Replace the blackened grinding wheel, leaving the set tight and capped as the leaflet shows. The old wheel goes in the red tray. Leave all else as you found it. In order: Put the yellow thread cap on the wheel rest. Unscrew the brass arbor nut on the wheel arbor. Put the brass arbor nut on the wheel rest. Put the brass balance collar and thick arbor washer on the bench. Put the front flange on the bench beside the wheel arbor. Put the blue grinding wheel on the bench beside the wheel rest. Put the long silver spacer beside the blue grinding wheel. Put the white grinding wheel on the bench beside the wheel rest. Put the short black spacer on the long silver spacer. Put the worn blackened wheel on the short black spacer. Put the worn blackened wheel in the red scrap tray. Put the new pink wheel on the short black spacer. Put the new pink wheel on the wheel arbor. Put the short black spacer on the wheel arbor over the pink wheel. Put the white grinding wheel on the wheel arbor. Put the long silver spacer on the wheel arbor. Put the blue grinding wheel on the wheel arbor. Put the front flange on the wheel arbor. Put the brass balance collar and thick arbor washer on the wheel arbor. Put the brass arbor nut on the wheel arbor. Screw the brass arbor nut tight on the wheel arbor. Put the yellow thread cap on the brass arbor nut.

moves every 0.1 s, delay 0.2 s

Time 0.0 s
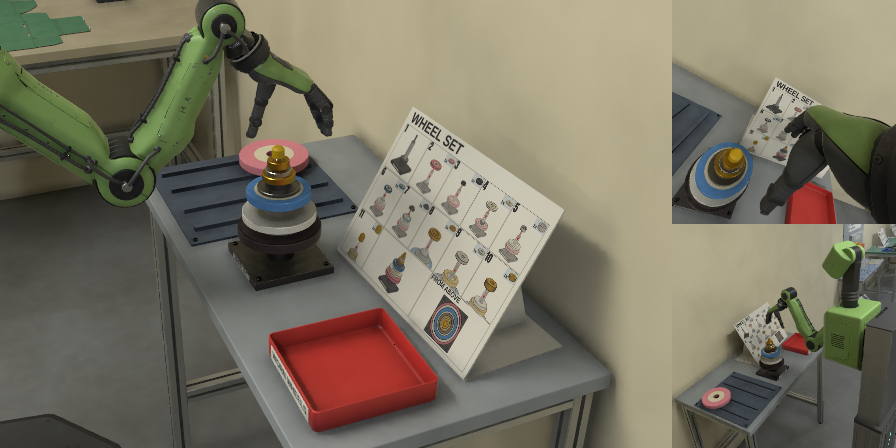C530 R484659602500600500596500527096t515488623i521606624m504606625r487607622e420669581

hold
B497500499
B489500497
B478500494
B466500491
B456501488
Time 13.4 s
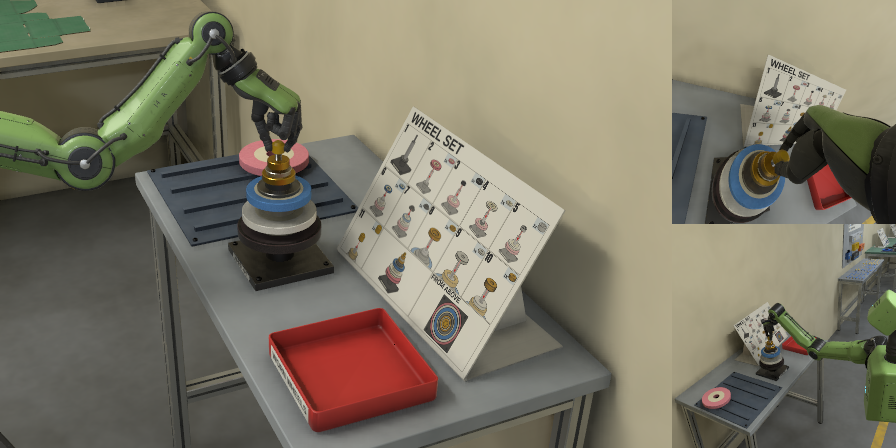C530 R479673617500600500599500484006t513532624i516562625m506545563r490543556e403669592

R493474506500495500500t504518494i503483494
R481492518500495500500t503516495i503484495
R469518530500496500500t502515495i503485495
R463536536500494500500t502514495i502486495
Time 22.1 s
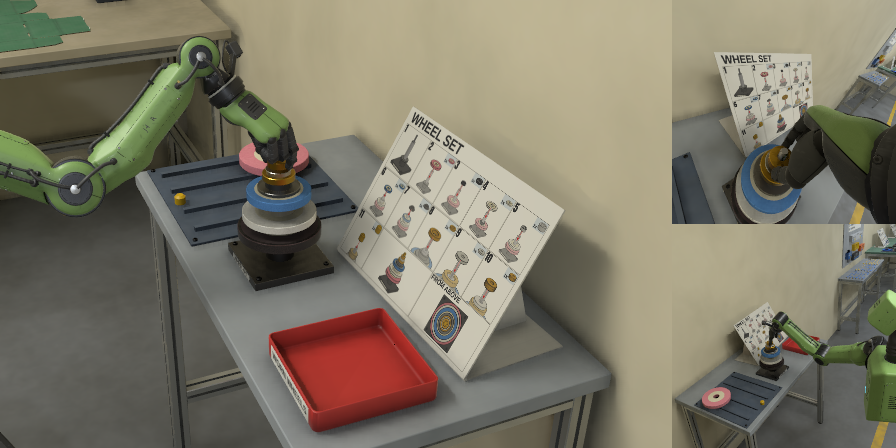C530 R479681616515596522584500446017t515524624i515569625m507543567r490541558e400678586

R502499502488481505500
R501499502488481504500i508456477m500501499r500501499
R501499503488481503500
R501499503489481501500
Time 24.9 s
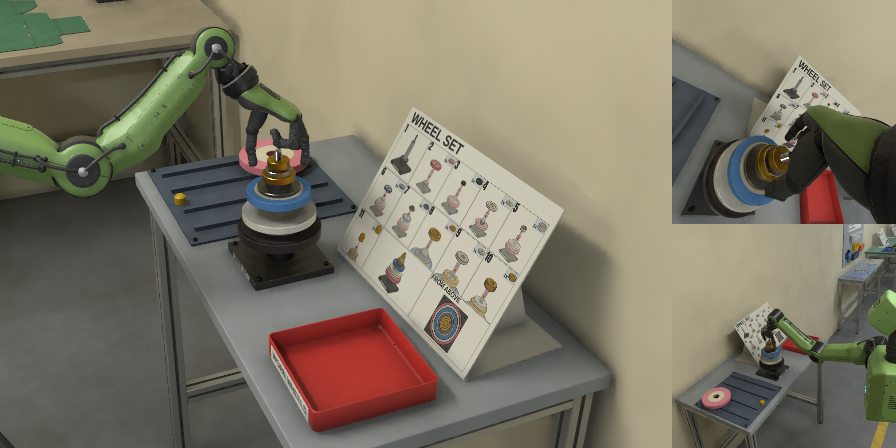C530 R479680617501599483600500508049t515503624i515591626m507543574r490541566e401673592

R499499499507512500500
R498500499508513500500
R497500499508513499500
R496500499506511499500
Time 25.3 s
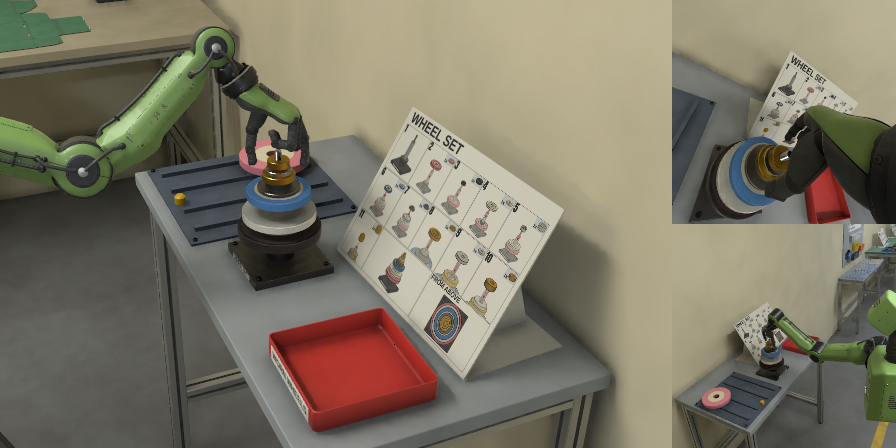C530 R479680617500599490600500497049t515503624i515591626m507543574r490541566e401673591

R496500500504508499500
R496500500502504500500
R495500502
R490500511500497500500
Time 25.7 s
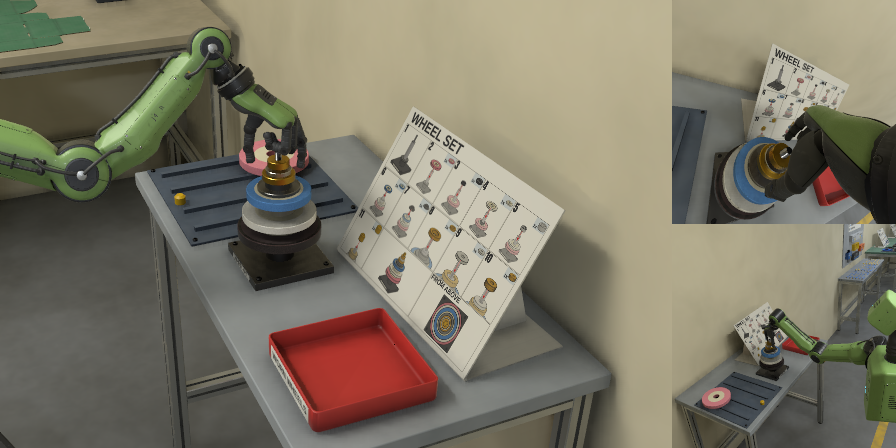C530 R477680617500600499598500481049t515503624i515591626m507543574r490541566e401674590

R484500519500495500500
R479500516500496500500
R477500508500499500500
R477500497500503500500i500495500
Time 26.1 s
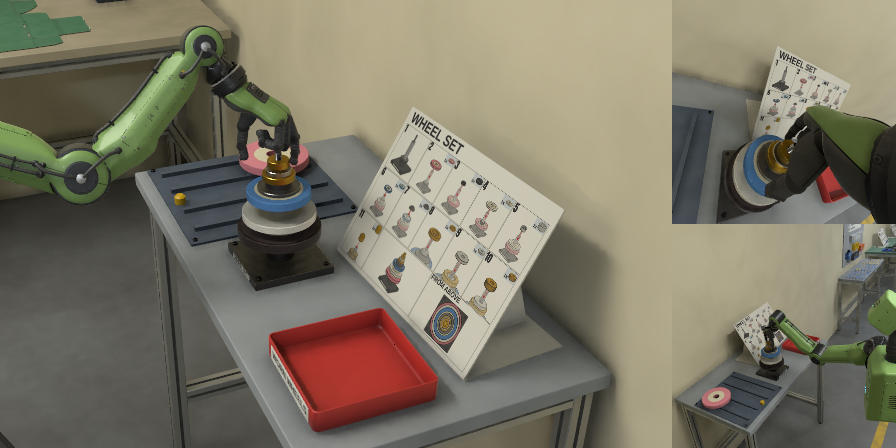C530 R474680621500600500599500484049t515503624i515592625m507543574r490541566e400676592

R480499487500507501500i499491501
R490499479500509501500i498490501
R500500473499510501500i494490501
R512502474500508501500i493499499
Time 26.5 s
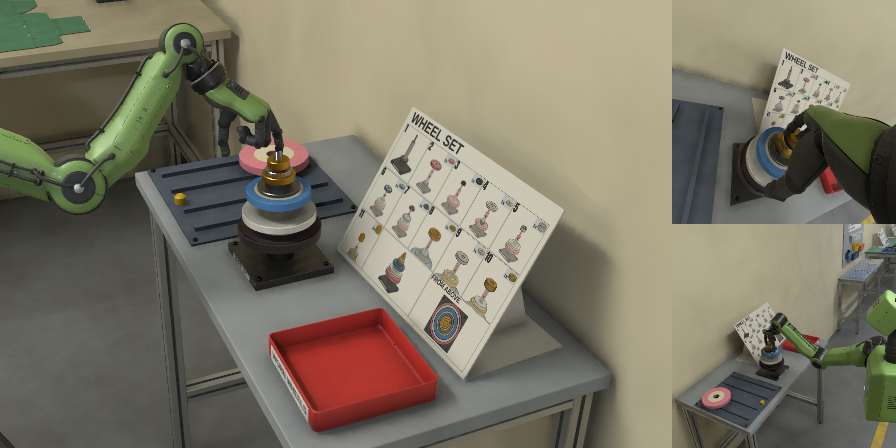C530 R465680623501600500598499482051t515503624i522596625m507543574r490541566e398681591

R520502484500504501500i495508499
R521503501500498501500i495513499
R517502514500493500500i497516499
R509501522500491500500i499513499
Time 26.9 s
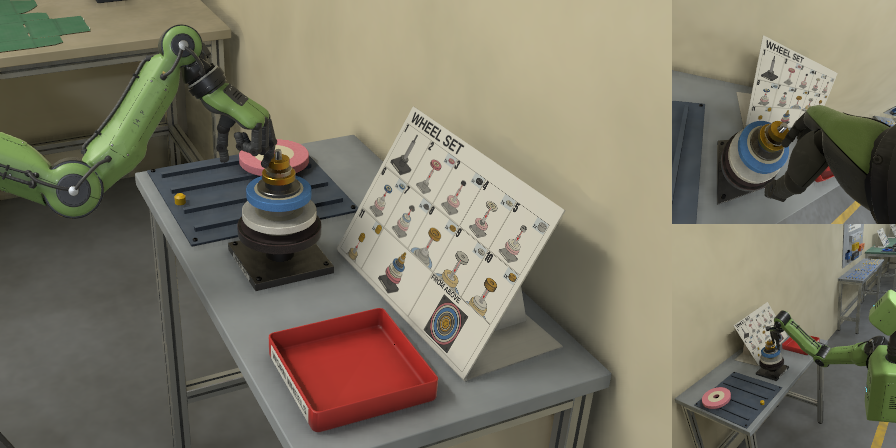C530 R467680614500600500596500473042t515503624i515577625m507543574r490541566e399679587

R499501527500491500500i501504500
R488500521500494500500i502498501
R481499511i503492502
R481499497500503500500i502488503
